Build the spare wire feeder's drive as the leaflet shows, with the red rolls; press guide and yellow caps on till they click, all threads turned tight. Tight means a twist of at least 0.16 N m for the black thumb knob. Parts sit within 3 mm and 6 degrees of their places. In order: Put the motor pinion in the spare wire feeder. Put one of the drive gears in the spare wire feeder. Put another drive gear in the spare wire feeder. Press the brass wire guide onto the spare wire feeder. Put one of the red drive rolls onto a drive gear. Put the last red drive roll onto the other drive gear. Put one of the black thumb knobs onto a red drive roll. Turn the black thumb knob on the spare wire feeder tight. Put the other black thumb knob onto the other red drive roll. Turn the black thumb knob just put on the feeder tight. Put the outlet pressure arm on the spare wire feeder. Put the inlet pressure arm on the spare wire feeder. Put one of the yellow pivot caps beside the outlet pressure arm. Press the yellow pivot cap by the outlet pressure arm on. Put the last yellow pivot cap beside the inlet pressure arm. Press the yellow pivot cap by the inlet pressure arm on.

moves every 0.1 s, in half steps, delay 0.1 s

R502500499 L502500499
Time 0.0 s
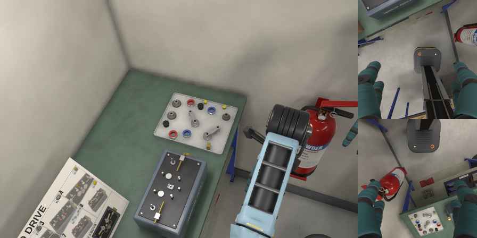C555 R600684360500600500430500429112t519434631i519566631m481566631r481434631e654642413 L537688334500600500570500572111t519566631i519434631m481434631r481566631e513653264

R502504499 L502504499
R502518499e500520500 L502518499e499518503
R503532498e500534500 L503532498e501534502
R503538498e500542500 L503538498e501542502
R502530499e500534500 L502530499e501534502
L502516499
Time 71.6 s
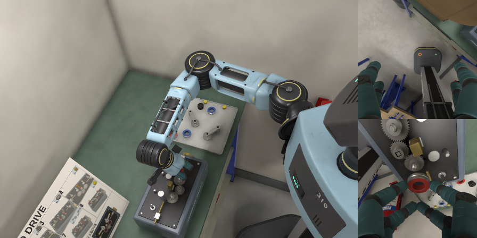C555 R476742366526592527428500570031t518479631i519525632m481506626r481493627e498684419 L506695264500600500474500597111t519566631i519434631m481434631r481566631e554659208

R503508497
hold
hold
hold
R501500499
R503502497
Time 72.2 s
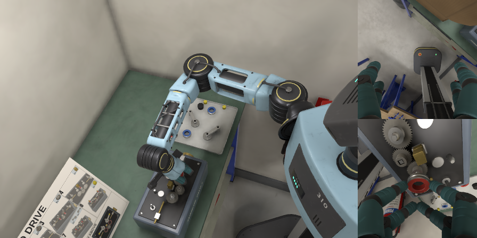C555 R476744366526593527429500571031t518479631i519525632m481506626r481493627e497685418 L506695264500600500474500597111t519566631i519434631m481434631r481566631e554659208

R503506497
R503508497
R501512499
R503512500
R503512500
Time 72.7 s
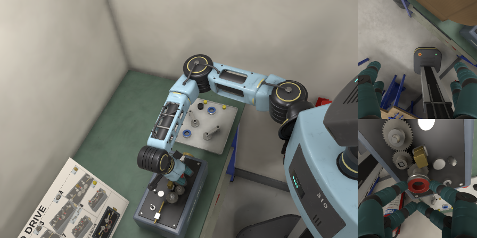C555 R476746365526593527429500571031t518479631i519525632m481506626r481493627e497685418 L506695264500600500474500597111t519566631i519434631m481434631r481566631e554659208

R503512500
R503512500
R503510500
hold
R501504499
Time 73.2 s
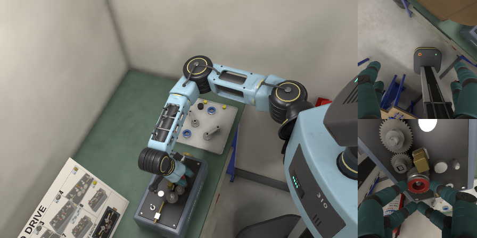C555 R476748365526593527429500571031t518479631i519525632m481506626r481493627e497686418 L506695264500600500474500597111t519566631i519434631m481434631r481566631e554659208

hold
R504502499
R504502502
R503500503
R500500503
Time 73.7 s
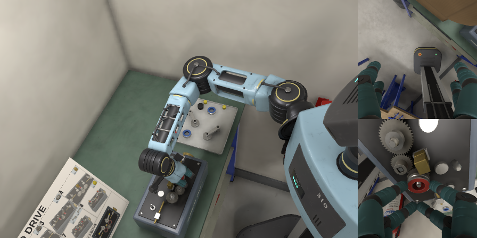C555 R477749365526593527429500571031t518479631i519526632m481506626r481493627e497686418 L506695264500600500474500597111t519566631i519434631m481434631r481566631e554659208

R500500500
R500502497
R501506499
R503508500
R504510502
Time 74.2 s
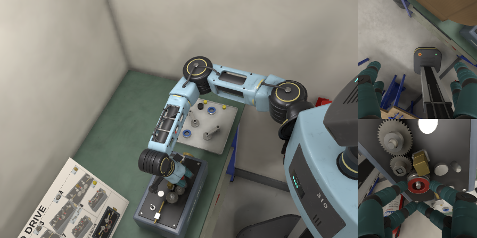C555 R476749365526593527429500571031t518479631i519525632m481506626r481493627e497687417 L506695264500600500474500597111t519566631i519434631m481434631r481566631e554659208

R504510502
R503512500
R503510500
hold
hold
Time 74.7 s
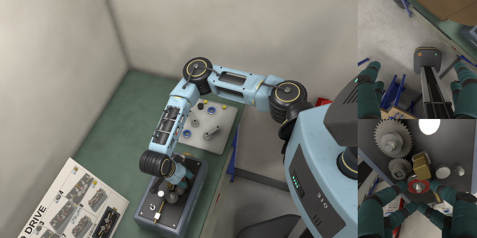C555 R476751365526593527429500571031t518479631i519526632m481506626r481493627e497687417 L506694264500600500474500597111t519566631i519434631m481434631r481566631e554659208

R501498501
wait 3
R503500500
hold
Rt500508498i500485496m500498500
R503502500t500502500i500496499m500499500r500501500
Rt500499500i500501500m500501500r500499500
R503500500t500497500i500503500m500503500r500496500
R503496500t500495500i500505500m500507501r500493501
Rt500489500i500510500m500519503r500483503
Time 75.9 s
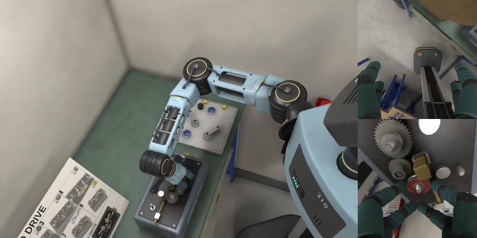C555 R477752365526593527429500571036t518476631i519528632m481508627r481490627e497687417 L506695264500600500474500597111t519566631i519434631m481434631r481566631e554659208

R501494501t500493500i500507500m500519504r500482504
R501494501t500497500i500500499m500516503r500485503
R501488501m500509501
R503472500500494500500r500495501
R503458503500484500500i500498500m500503500
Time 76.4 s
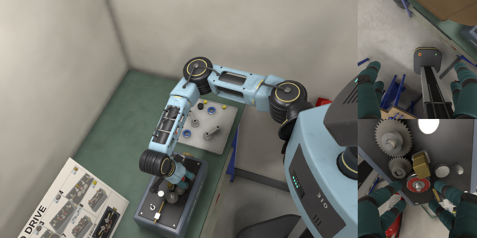C555 R476750365526593527429500571048t518469631i519533631m481529631r481471631e497687418 L506695264500600500474500597111t519566631i519434631m481434631r481566631e554659208

R499454514500460500500
R496456528500436500500
R494464541500418500500
R492470551500410500500
R490480558500408500500
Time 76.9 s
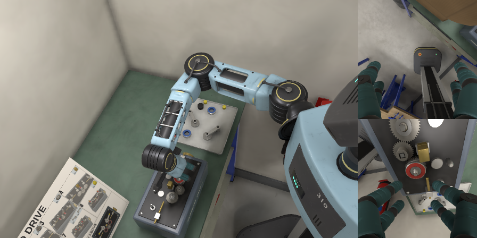C555 R475742370515593533410500543046t518469631i519531631m481531631r481469631e499684421 L506695264500600500474500597111t519566631i519434631m481434631r481566631e554659208

R489486565501408499500
R488492570501406499500
R487496574503406500500
R488498576501406501500
R487498577501406501500
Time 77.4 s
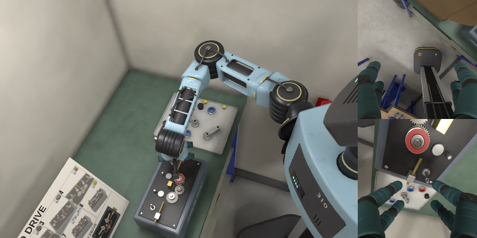C555 R472740383493593536402500481046t518469631i519531631m481531631r481469631e510681433 L506695264500600500474500597111t519566631i519434631m481434631r481566631e554659208

R488500576500406500500
R485502576500406500500
R487506574500406500500
R487510572501406501500
R487518569501406501500
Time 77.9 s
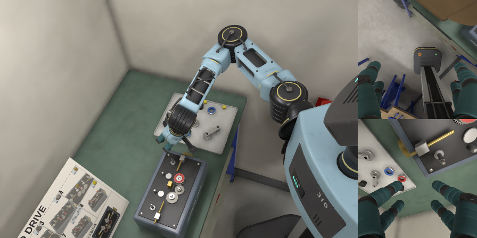C555 R468741397473593524432499426046t518469631i519531631m481531631r481469631e531679445 L506694264500600500474500597111t519566631i519434631m481434631r481566631e554659208

R487524566501406501500e601494524 Le499498501
R489532562501406501500e588498517
R489538559500406503500
R490548555500406503500
R491552552500408503500
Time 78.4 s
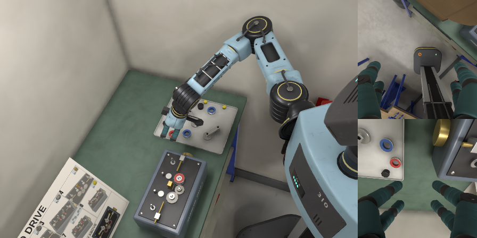C555 R465747409464593503489499401046t518469631i519531631m481531631r481469631e548678449 L506694265500600500474500597111t519566631i519434631m481434631r481566631e554659208

R491558549500408503500
R491560546501408501500
R491562543501406501500
R491562541501406501500
R491562535500410503500
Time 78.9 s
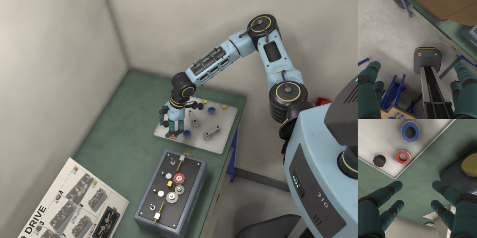C555 R463759418469593481550499413046t518469631i519531631m481531631r481469631e547678449 L506694265500600500474500597111t519566631i519434631m481434631r481566631e554659208

R493560531500420503500
R496558520500440503500
R499552511501460501500
R503538503
R503520500501490501500
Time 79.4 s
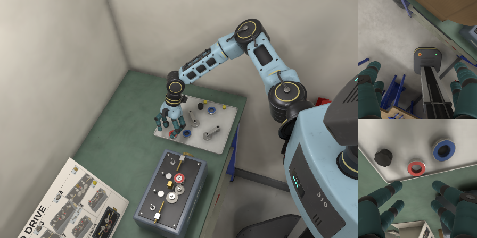C555 R462770423479593469582499442046t518469631i519531631m481531631r481469631e539680448 L506694265500600500474500597111t519566631i519434631m481434631r481566631e554659208

hold
hold
hold
hold
R501506499
R503516497
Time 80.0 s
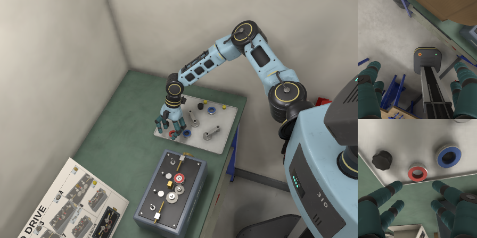C555 R462773423480593468584500446046t518469631i519531631m481531631r481469631e537681447 L506694265500600500474500597111t519566631i519434631m481434631r481566631e554659208

R504526499
R504530499501502501500
R503528500
R501522499
R501516499
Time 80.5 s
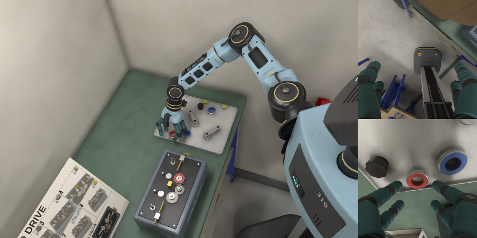C555 R462778423479593469584500445046t518469631i519531631m481531631r481469631e535682446 L506694265500600500474500597111t519566631i519434631m481434631r481566631e554659208

R501510499
hold
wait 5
R504498499
hold
hold
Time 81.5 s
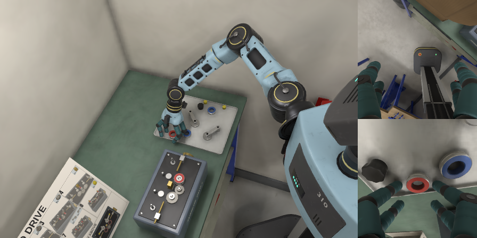C555 R462780423479593469584500445046t518469631i519531631m481531631r481469631e534682446 L506694265500600500474500597111t519566631i519434631m481434631r481566631e554659208

hold
Rt500506500i500494500m500494500r500506500
Rt500512500i500488500m500488500r500512500
Rt500512500i500488500m500488500r500512500
Rt500503499i500495499m500496499r500505499
R503500497t500505497i500491497m500495498r500507497
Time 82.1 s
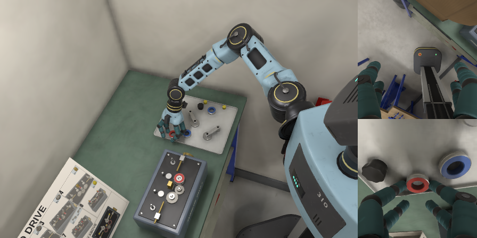C555 R462780423479593469584500445033t518476632i519525632m481520631r481480631e534682446 L506694265500600500474500597111t519566631i519434631m481434631r481566631e554659208

Rt500509496i500485494m500490496r500511495
Rt500510497i500485495
Rt500512497i500483495m500491497r500509497
Rt500508498i500488497m500500501r500500501
Rt500505499i500492498m500505502r500494502
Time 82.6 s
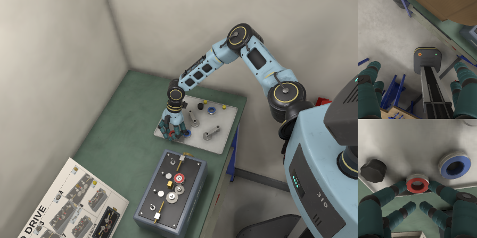C555 R462780423479593469584500445031t518477631i519524631m481510627r481491627e534682446 L506694265500600500474500597111t519566631i519434631m481434631r481566631e554659208

hold
hold
Rt500506499r500498501
hold
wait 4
R503474500500498500500
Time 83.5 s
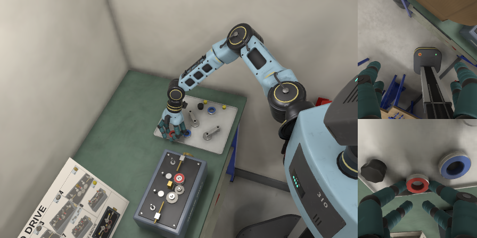C555 R462780423479593469584500445032t518476631i519524631m481516629r481484629e534682446 L506694265500600500474500597111t519566631i519434631m481434631r481566631e554659208

R503448497500496500500
R502414485500490500500
R503390465500484500500i500490498r500501500e539490507
R505380446500478500500t500508498i500489497m500498499r500503499e534492507
R504378431500476500500t500509498i500487497m500496499r500505499e524498502
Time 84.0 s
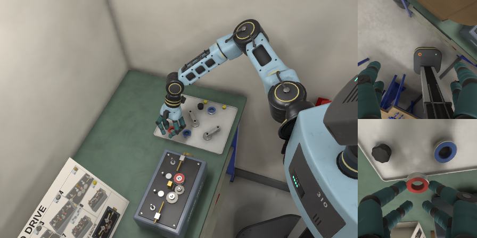C555 R462765419481593468587500451032t518476631i519525631m481516629r481485629e541680448 L506694265500600500474500597111t519566631i519434631m481434631r481566631e554659208

R505382422500474500500t500510497i500485496m500495498r500505498
R505386414499474499500t500510497i500483495m500494498r500506498
R507394404499474499500t500511496i500481494m500495498r500505497
R508406393499472499500t500511497r500504498
R510428380500472500500r500502499
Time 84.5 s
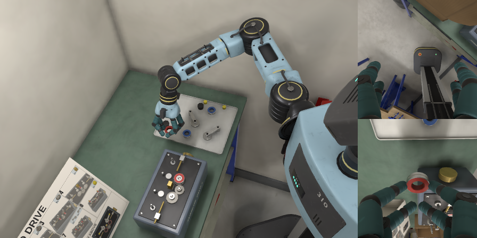C555 R463744402487593465594500466031t518477631i519524631m481509626r481492626e541679448 L506694265500600500474500597111t519566631i519434631m481434631r481566631e554659208

R509448370500472500500i500482494
R510470363500474500500
R510484360499474499500
R512494359497474500500
R511496357497474500500
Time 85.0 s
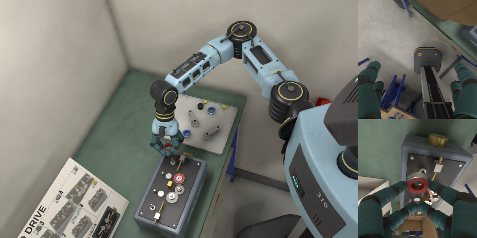C555 R465737377494593464599500484031t518477631i519524631m481508626r481493626e528679444 L506695265500600500474500597111t519566631i519434631m481434631r481566631e554659208

R512498356497474500500e404500452
R512500359499474501500e402496443
R510508366499476501500
R510514380499478501500
R510528413500482500500
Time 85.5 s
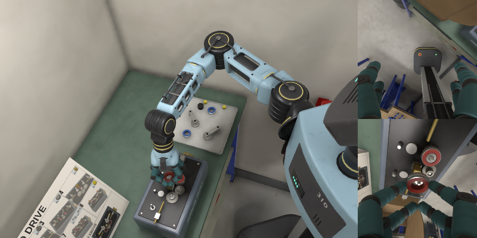C555 R467738350500593463600500501031t518477631i519524631m481508626r481493626e510679433 L506695264500600500474500597111t519566631i519434631m481434631r481566631e554659208

R507536448
R504530478
R505518493
hold
R503502500499500501500
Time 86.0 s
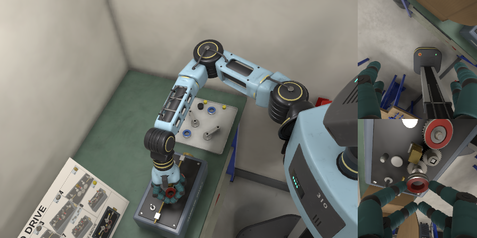C555 R468743343502593463600500506031t518477631i519524631m481508626r481493626e505681429 L506694264500600500474500597111t519566631i519434631m481434631r481566631e554659208

hold
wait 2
R500500500
R499504501
R499508501
R500512500
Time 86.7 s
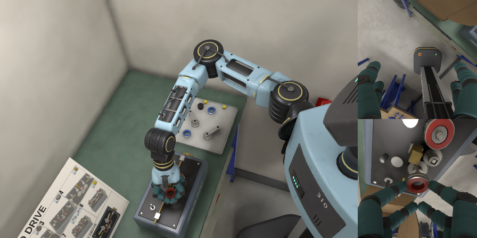C555 R467744343502593463600500506031t518477631i519524631m481508626r481493626e505681429 L506695264500600500474500597111t519566631i519434631m481434631r481566631e554659208

R501512499
R503514500
R503514500
R503514500
R503510500
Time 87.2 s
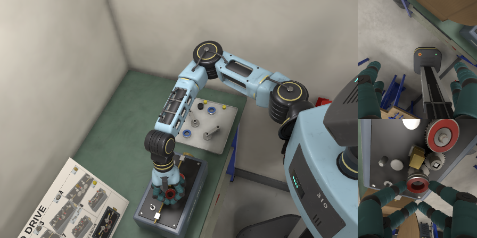C555 R467747343502593463600500506031t518477631i519524631m481508626r481493626e505682428 L506695264500600500474500597111t519566631i519434631m481434631r481566631e554659208

R503508500
hold
R503504497
R504502499
hold
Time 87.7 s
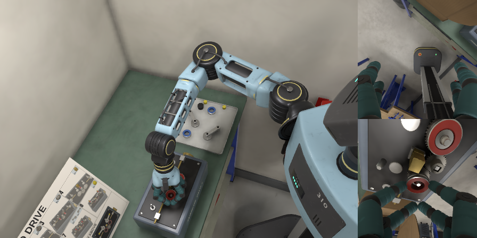C555 R467748343502593463600500506031t518477631i519524631m481508626r481493626e505682428 L506694264500600500474500597111t519566631i519434631m481434631r481566631e554659208

R503502503
R500502503
R500502500
R500502497
R501506499
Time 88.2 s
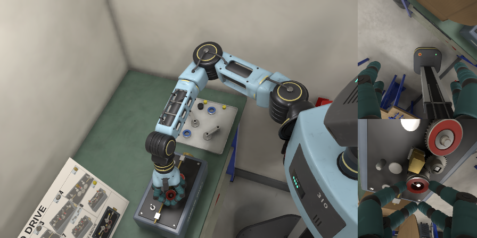C555 R467749343502593463600500506031t518477631i519524631m481508626r481493626e505682428 L506694264500600500474500597111t519566631i519434631m481434631r481566631e554659208

R503510500
R503514500
R503498500
hold
hold
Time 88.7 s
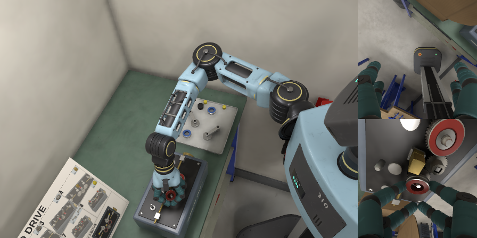C555 R467749343502593463600500506031t518477631i519524630m481508626r481493626e505683428 L506695264500600500474500597111t519566631i519434631m481434631r481566631e554659208

hold
hold
hold
R503496500
R503494500
R501494501
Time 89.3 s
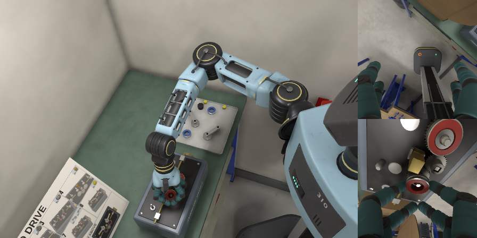C555 R467749343502593463600500506031t518477631i519524630m481508626r481493626e505683428 L506694264500600500474500597111t519566631i519434631m481434631r481566631e554659208

R503494503
R503496506
R504498504
hold
R503500500
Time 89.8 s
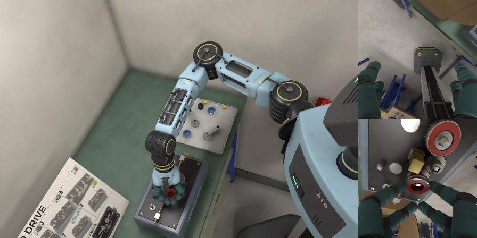C555 R467748344502593463600500506031t518477631i519524630m481508626r481493626e506682429 L506694264500600500474500597111t519566631i519434631m481434631r481566631e554659208

R503502500
hold
R504502502
R503500503
R501500501
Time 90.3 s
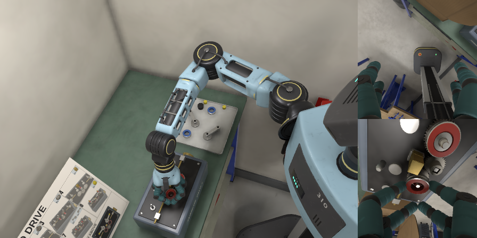C555 R467749344502593463600500506031t518477631i519524630m481508626r481493626e506683429 L506695264500600500474500597111t519566631i519434631m481434631r481566631e554659208

R499500499
R500502497
R503506497
R504508499
R504510502
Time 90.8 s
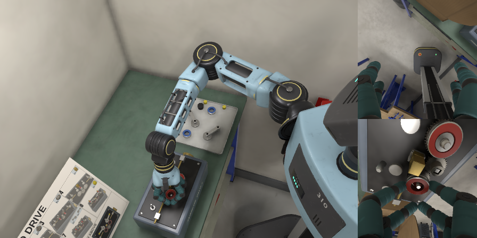C555 R467749344502593463600500506031t518477631i519524630m481508626r481493626e505683428 L506695264500600500474500597111t519566631i519434631m481434631r481566631e554659208

R504512502
R503498500
hold
hold
hold
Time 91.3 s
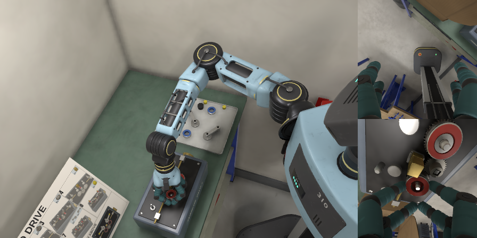C555 R467750344502593463600500506031t518477631i519524630m481508626r481493626e505683428 L506695264500600500474500597111t519566631i519434631m481434631r481566631e554659208

hold
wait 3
R503500500
hold
hold
R504498499
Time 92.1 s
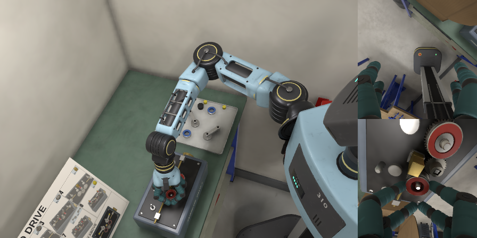C555 R467750344502593463600500506031t518477631i519524630m481508626r481493626e505683429 L506695264500600500474500597111t519566631i519434631m481434631r481566631e554659208

R503498497
R503500494
R503500494
R503500494
hold
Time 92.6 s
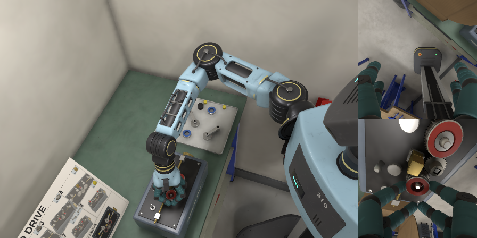C555 R467750343502593463600500506031t518477631i519524630m481508626r481493626e505683428 L506695264500600500474500597111t519566631i519434631m481434631r481566631e554659208

hold
R503498500
R501498501
R500498503
R499500501
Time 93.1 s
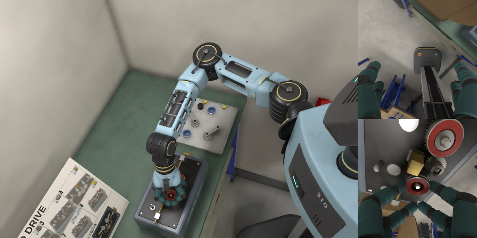C555 R467750343502593463600500506031t518477631i519524630m481508626r481493626e505683428 L506694264500600500474500597111t519566631i519434631m481434631r481566631e554659208

hold
hold
R503500500
R506498500
hold
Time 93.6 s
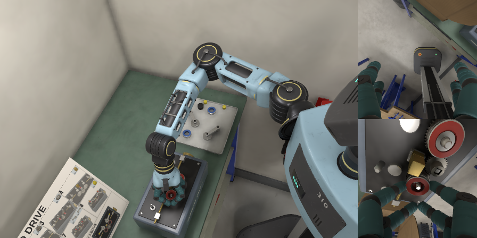C555 R467750343502593463600500506031t518477631i519524630m481508626r481493626e505683428 L506694264500600500474500597111t519566631i519434631m481434631r481566631e554659208

R508500500
hold
R506500500
R503498500
R501498499
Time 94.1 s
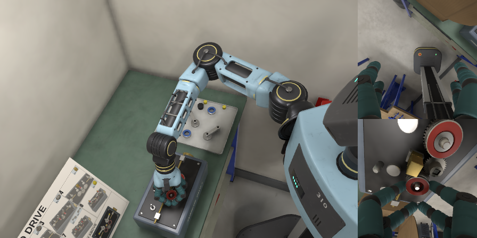C555 R468750344502593463600500506031t518477631i519524630m481508626r481493626e505683428 L506695264500600500474500597111t519566631i519434631m481434631r481566631e554659208

hold
hold
R501500499
R501502499
R500506500
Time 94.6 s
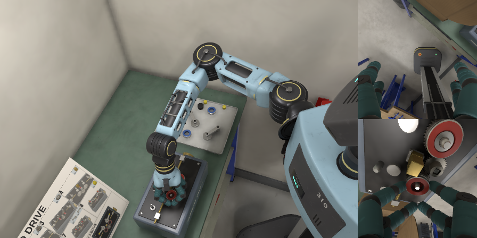C555 R467750343502593463600500506031t518477631i519524630m481508626r481493626e505683428 L506694264500600500474500597111t519566631i519434631m481434631r481566631e554659208

R500510500
R501510499
R501508499
hold
hold
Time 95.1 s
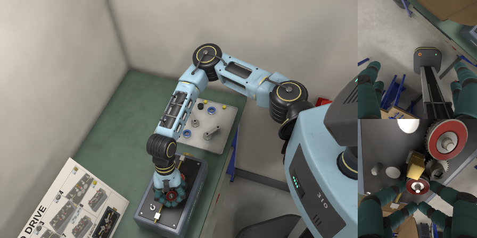C555 R467752343502593463600500506031t518477631i519524630m481508626r481493626e505684428 L506694264500600500474500597111t519566631i519434631m481434631r481566631e554659208

hold
R501502501t500507498i500489497
Rt500501500i500498500
R501500501t500498500i500502500m500502500r500498500
R503496500t500496500i500503500m500504501r500496501
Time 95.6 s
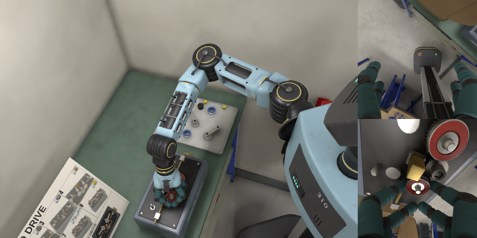C555 R467752343502593463600500506033t518476631i519526631m481508626r481493626e505684428 L506695264500600500474500597111t519566631i519434631m481434631r481566631e554659208

R503494500t500493500i500506500m500512502r500488502
R503488500i500506500m500515503r500484503
R503472500500502500500t500498500i500502500m500514503r500485503
R501454504501506499500i500499500m500510503r500489503
R499442525503518500500m500506502r500493502
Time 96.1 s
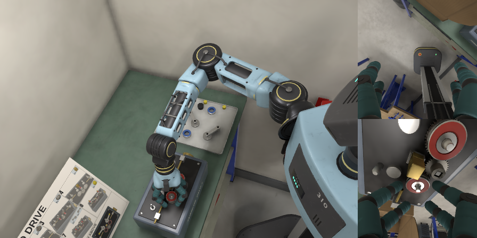C555 R467751343502593463600500505045t518470631i519531631m481522629r481479629e505684428 L506695264500600500474500597111t519566631i519434631m481434631r481566631e554659208

R495440551504532499500m500504501
R491452582506544500500
R488464600504548499500
R486474615506550497500r500499500
R485482622506550497500
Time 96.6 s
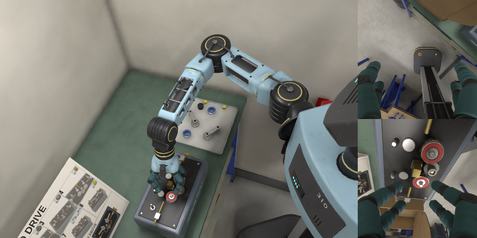C555 R465740356493594466598500482043t518471631i519530631m481528631r481472631e516680437 L506694264500600500474500597111t519566631i519434631m481434631r481566631e554659208

R483486627506552497500
R484490628507552499500
R484494628506552497500
R486500627507550496500
R485512625507550496500
